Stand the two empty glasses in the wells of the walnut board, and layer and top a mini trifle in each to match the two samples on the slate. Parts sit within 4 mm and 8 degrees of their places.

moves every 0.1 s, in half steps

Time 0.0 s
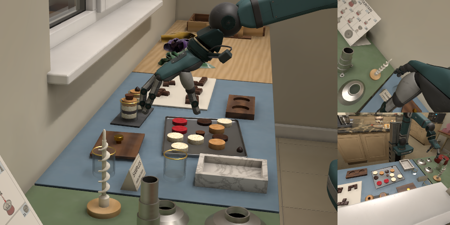C519 R503604554500600500400500496096t515488623i521606624m504606625e618534562

hold
Rm500498500
Ri498500500m500481499
Ri496500500m500456485
Ri495500500m501445462
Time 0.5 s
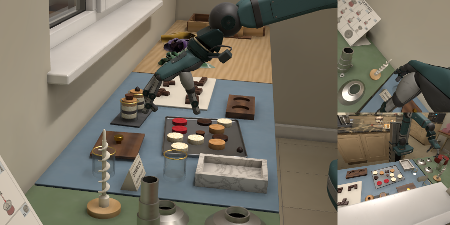C519 R503604554500600500400500496086t515488623i518605624m504572617e618534562

Rm502459456
Ri498500500m502483469
Rm501496487
Rm500499494
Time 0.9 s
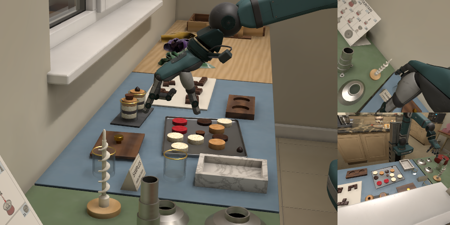C519 R503604554500600500400500496072t515488623i516605624m506544578e618534562

Rm500500496
R500496500m500500497
R500488500e500488500
R500478500e500476500
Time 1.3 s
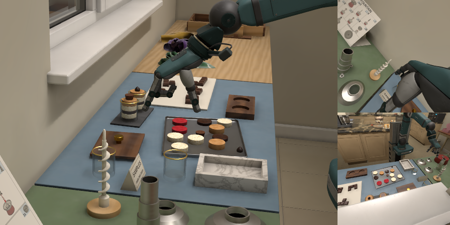C519 R503602554500600500400500496072t515488623i516605624m506544575e618533562

R500468500e500466500
R500460500e500462500
R500450500e502458500
R500450500e502458500
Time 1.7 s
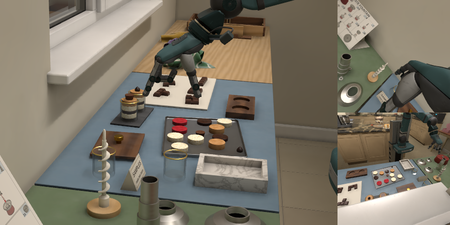C519 R503592554500600500400500496072t515488623i516605624m506544575e618525562

R500456500e500458500
R500458500e500458500
R500456500e500458500
R500460500e500458500
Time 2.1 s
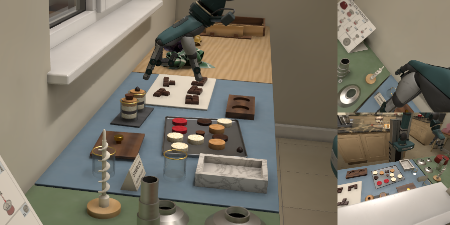C519 R503583554500600500400500496072t515488623i516605624m506544575e618516562

R500460500e500458500
R500458500e500458500
R500456500e500458500
R500460500e500458500
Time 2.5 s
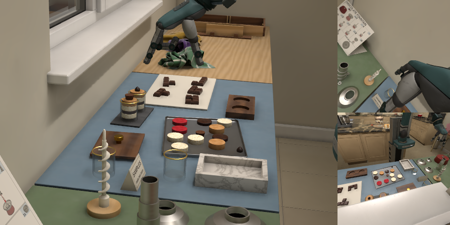C519 R503574554500600500400500496072t515488623i516605624m506544575e618507562

R500458500e500458500
R500458500e500458500
R500460502e500458500
R500460502e500458500
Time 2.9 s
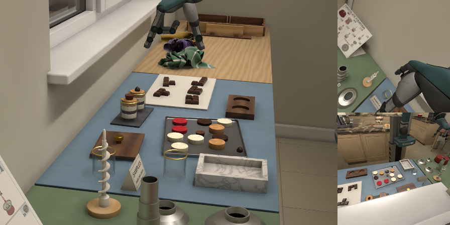C519 R503565554500600500400500496072t515488623i516605624m506544575e618498562

R500460500e500458500
R500458500e500458500
R500460500e500458500
R500466500e500458500
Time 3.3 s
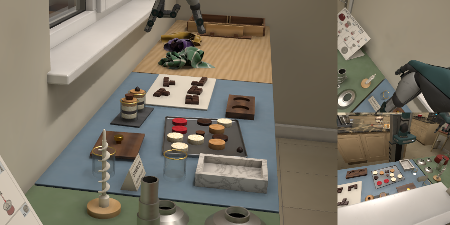C519 R503556554500600500400500496072t515488623i516605624m506544575e618488562

R500476500e498464500
R500488500
hold
hold
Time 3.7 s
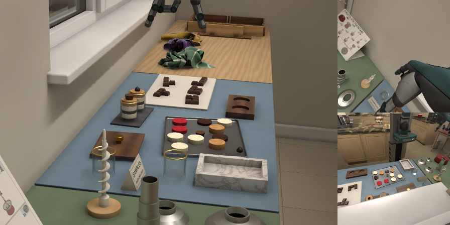C519 R503554554500600500400500496072t515488623i516605624m506544575e618484562

hold
hold
R500502502t500501500i500499500
R492516510496508500500t500512501i500489501
R483534521490518500500t500509501i500491501
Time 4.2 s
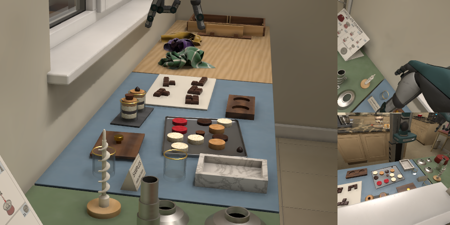C519 R502555555500600499400500498066t515491624i516601625m506544575e617484562

R467560535484528501500t500508501i500492501
R456582550480538503500
R452596558478542505500t500507501i500492501m500500498
R452602560476544507500t500503500i500498500m500500499
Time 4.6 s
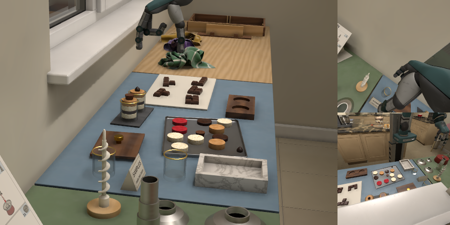C519 R493572563497599486403500524053t515500625i516592626m506544574e606486564

R452602562476542509500t500506500i500494500m500500499
R452602562478540511500t500498500i499502500m500500501
R452602562478538513500t500498500
R454604562481536515500
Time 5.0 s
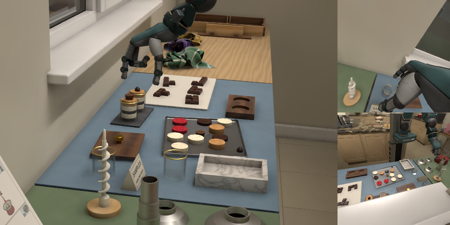C519 R482593575484595472414501552051t515502625i515591626m506544574e588493568

R454604562481534517500
R454602560483532519500
R456604558483530519500
R460608553485526517500
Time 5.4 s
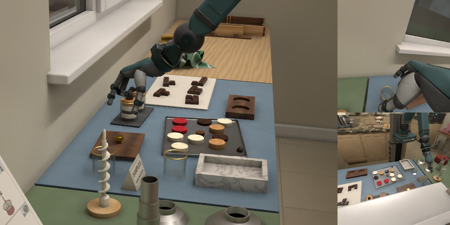C519 R472615586466587465429500570052t515501625i515592626m506544574e571507574

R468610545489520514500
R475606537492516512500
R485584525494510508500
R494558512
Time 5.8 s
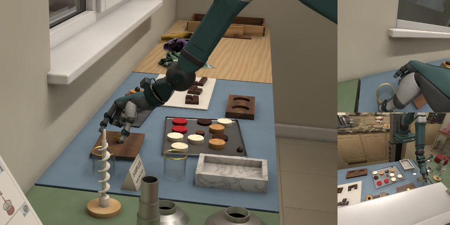C519 R465637593455582463438501578052t515501625i515592626m506544574e558523580

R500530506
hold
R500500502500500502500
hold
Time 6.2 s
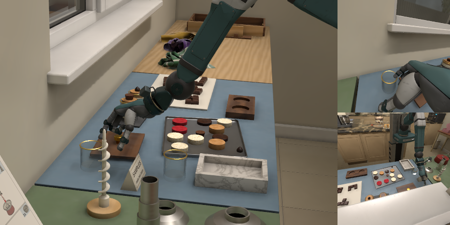C519 R465641594454581464438500578052t515501625i515592626m506544574e556526580

hold
R488490510500502500500
R475484525500504500500
R459488541498506502500
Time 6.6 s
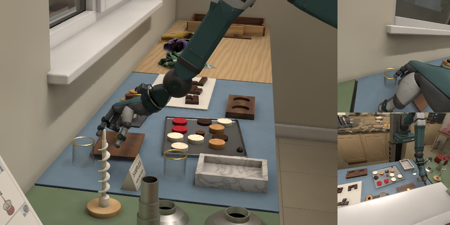C519 R463639596454581464439500579052t515501625i515592626m506544574e556527581

R450498550498508502500
R459510539
R479514523500502502500
R492510510
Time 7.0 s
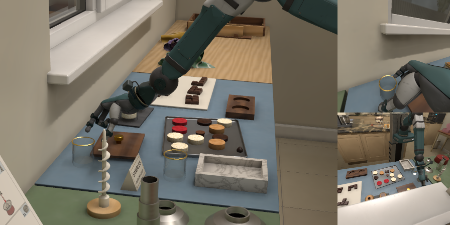C519 R454640603452580465442500581052t515501625i515592626m506544574e554533584

hold
hold
R502498502500500500500
R496500504
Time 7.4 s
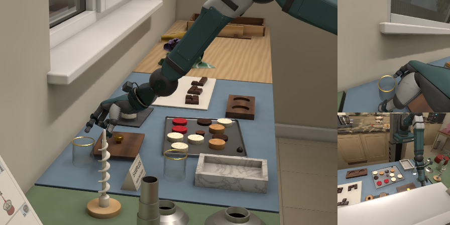C519 R454641604451580466442500582052t515501625i515592626m506544574e554534584

R474504513
R455508520500502500500
R462512513
R480512501500500500500
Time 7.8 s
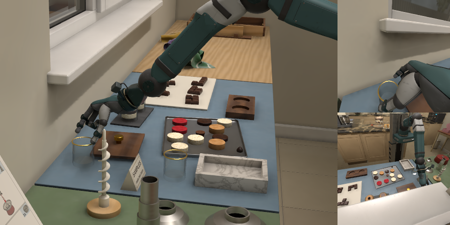C519 R447643607451580465443500582052t515501625i515592626m506544574e551540585

R492516496
R496522498
R498524498
R500520498t500504500i500497500
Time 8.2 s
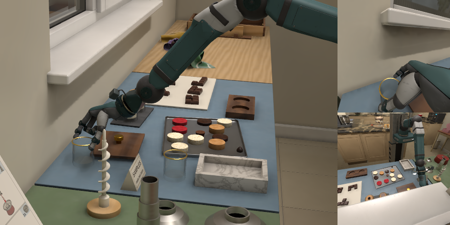C519 R446647606451580465442500582052t515501625i515592626m506544574e550544585

R500512500t500510500i500491500
R502510500t500510500i500491500
Rt500509499i501491499
R500502500500500500500t500499500i501502500
